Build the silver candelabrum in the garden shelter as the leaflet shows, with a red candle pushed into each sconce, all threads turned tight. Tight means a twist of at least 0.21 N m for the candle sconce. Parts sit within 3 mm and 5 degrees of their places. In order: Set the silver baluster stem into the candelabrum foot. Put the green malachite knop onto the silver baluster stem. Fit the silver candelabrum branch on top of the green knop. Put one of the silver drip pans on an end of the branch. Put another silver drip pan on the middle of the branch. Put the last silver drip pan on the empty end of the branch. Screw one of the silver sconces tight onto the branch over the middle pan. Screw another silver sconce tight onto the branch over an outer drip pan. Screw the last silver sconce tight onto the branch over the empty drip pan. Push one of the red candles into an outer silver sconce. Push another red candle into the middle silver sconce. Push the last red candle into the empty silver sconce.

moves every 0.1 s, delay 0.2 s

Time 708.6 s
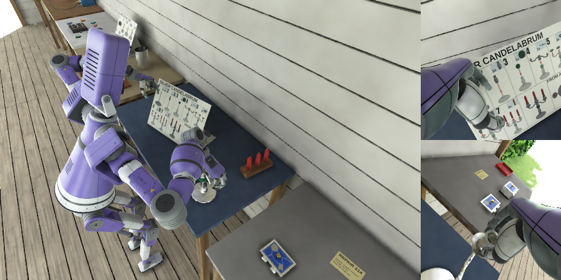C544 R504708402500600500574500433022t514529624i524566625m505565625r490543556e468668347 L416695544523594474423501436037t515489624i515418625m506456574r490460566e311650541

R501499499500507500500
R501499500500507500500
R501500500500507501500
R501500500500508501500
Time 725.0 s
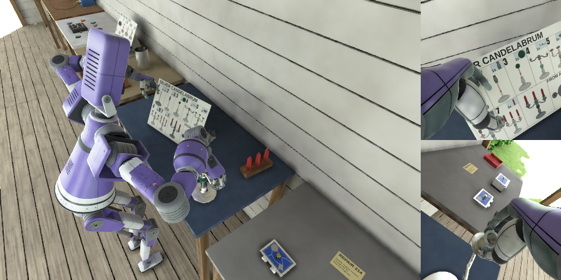C544 R505709402500600501561500421022t516527624i524565625m506564625r490544555e470662349 L417695544523594474423501436037t515489624i515418625m506456574r490460566e311650541

R500499501499518500500
Re501493503
hold
hold
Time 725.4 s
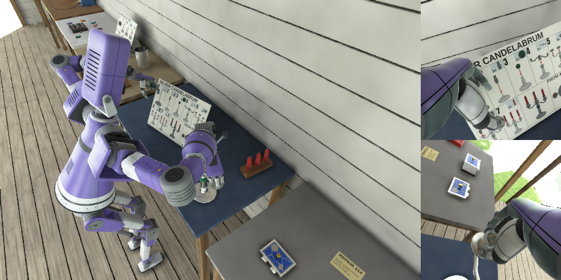C544 R505709402500600500526500403022t516527624i524565625m506564625r490544555e475652357 L417695544523594474423501436037t515489624i515418625m506456574r490460566e311651541

Rt502522493
R500500501500499500500t501511497i499493498m500495498
R500500501500495500500t500499500i500501500m500500501
R499500501500476500500m500501500
R500500501501455500500t500498500i500501500m500501500e482539470
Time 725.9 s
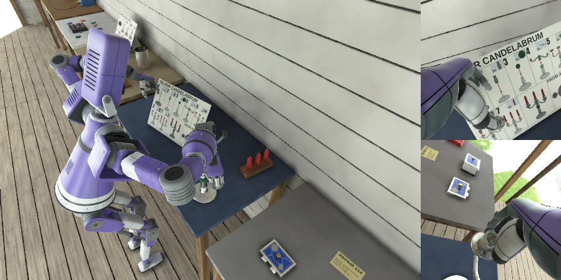C544 R505709402500600500527500404023t516527624i524565625m506564625r490544555e475651358 L417695544523594474423501436037t515489624i515418625m506456574r490460566e311651541

R500500501501446500500t500498500i500501500m500502499
R500500500500445500500t500496500i500502500m500502499e465556465 Le501500500
R499501500500444499500t499493500i500508499m500509499r500498504e456548468
R499501498499444499500m501508499r500497506e449534469
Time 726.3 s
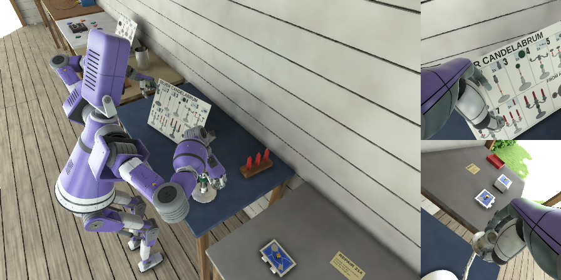C544 R505709403499600501573501431028t516525624i524568626m506567626r490544555e468665347 L416695544523594474423501436037t515489624i515418625m506456574r490460566e311651541

R500499498499445499500i500505500r500498507
R500499498500444500500i500501500m500501500r500499506
R500500500501445500500e472519492
R500501500501446500500r500500503
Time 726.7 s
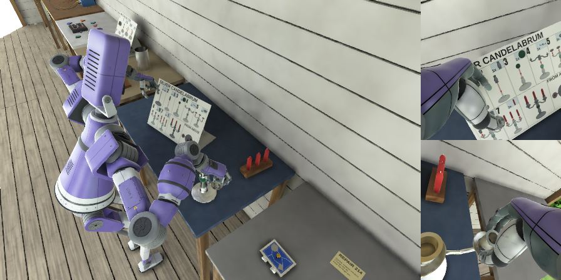C544 R504709403500600499600501508043t515518624i524576625m507577625r490541561e449681335 L416695544523594474423501436037t515489624i515418625m506456574r490460566e311651541

R501501501501445500500e501504501
R500501501501445501500r500500501
R500499501501445501500
R500500500500444501500
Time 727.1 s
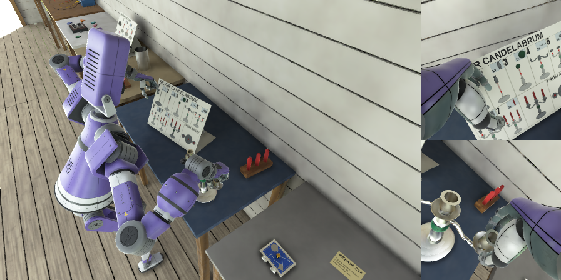C544 R504709402500600499562501579043t515518624i524576625m506576625r490541566e443685333 L416695544523594474423501436037t515489624i515418625m506456574r490460566e311650541

R501500501500444500500
R501500501500445500500
R500500500500446500500
R499501500499445500500
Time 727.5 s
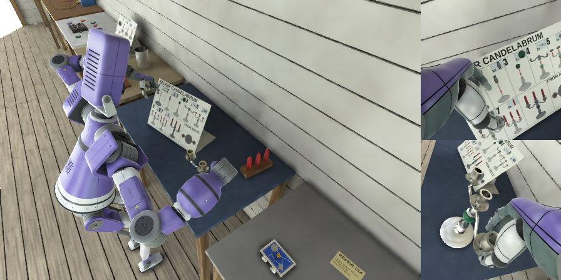C544 R504709402500600500483500599043t515518624i524576625m506576625r490541566e455677337 L416695544523594474423501436037t515489624i515418625m506456574r490460566e311650541

R500501501499444500500
R500500501499444500500
R500500501499445500500e526480530 Le500501500
R500500500499445500500e520475529
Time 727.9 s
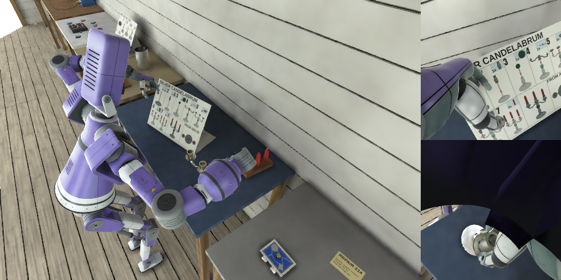C544 R504709402500600501416500555043t515518624i524576625m506576625r490541566e470667349 L416695544523594474423501436037t515489624i515418625m506456574r490460566e311650541

R500499500499447500500e514470526
R500500500499450499500e508469521
R500500499499466499500
R500500499499487500500
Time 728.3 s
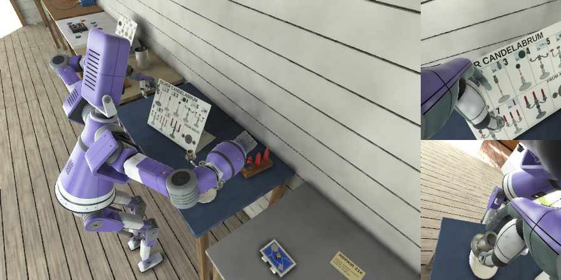C544 R504709403499600501403500477043t515518624i524576625m506576625r490541566e478657360 L417695544523594474423501436037t515489624i515418625m506456574r490460566e311651541

hold
hold
Rt500501500i500499500
R500499501500501500500t500507500i500493500m500494500
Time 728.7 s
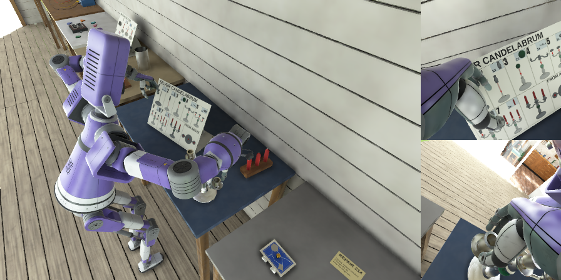C544 R504709402500600500414500449043t515518624i524576625m506576625r490541566e479652364 L417695544523594474423501436037t515489624i515418625m506456574r490460566e311651541

Rt500511500i500489500m500489500
R501500500500502500500t500511500i500489500m500489500
R501501500500504500500t500504500i500496500
R500500500500508500500t501506498i499499499m500500499r500500499
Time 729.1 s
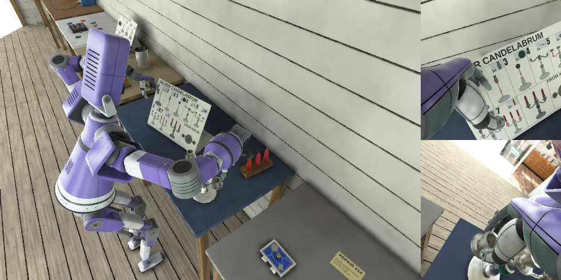C544 R505708403500600500414500450028t515525624i524567625m506568625r490541566e479652364 L416695544523594474423501436037t515489624i515418625m506456574r490460566e311651541

R500500500500523499500t502519494i498493497m500495497r500500497e498512492
R501501500500537500500t504530488i498487495m500490494e495522485
R500501499500543500500i498486495m500489495r500500497
R499500499500545500500t505530489i498483495m499487495r500500497
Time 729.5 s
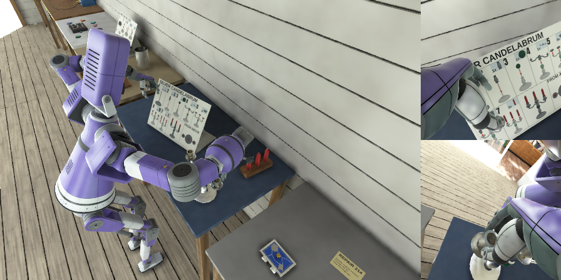C544 R505709403500600500404500473023t514527623i524566625m506565624r490541564e479654362 L417695544523594474423501436037t515489624i515418625m506456574r490460566e311651541

R499499499501546500500
R499500499501545500500i497484495r500500497
R499500499500544500500t506530488
R499500500500544500500r500501497
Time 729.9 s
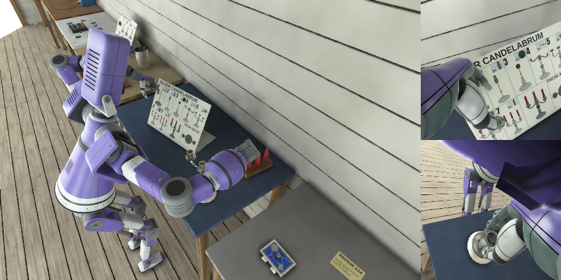C544 R505709403500600500408500538021t513528623i525565625m505564624r490541561e474662354 L417695544523594474423501436037t515489624i515418625m506456574r490460566e311650541

R499500500501545500500
R499500500501544500500
R499499500501535500500t507530488r500501498
R499499500500527499500
